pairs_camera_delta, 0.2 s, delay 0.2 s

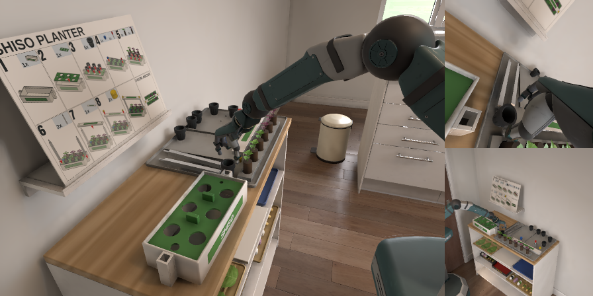R 17 25 940, 8 83 54, -69 -35 64, 40, tips 15 9 124, 15 84 125, 6 43 74. Base. Camera 1438, -4 -86 -51

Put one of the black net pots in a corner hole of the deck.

position x=+0 y=+2 z=+1 rotation rx=+0.1 ry=-0.3 rz=-0.6 grip=+1 thumb thumb_x=+0 thumb_y=+0 thumb_z=+0 index index_x=+0 index_y=+0 index_z=+0 middle middle_x=+0 middle_y=+0 middle_z=+0 | base forward=+0 left=+0 turn_left=+0.0
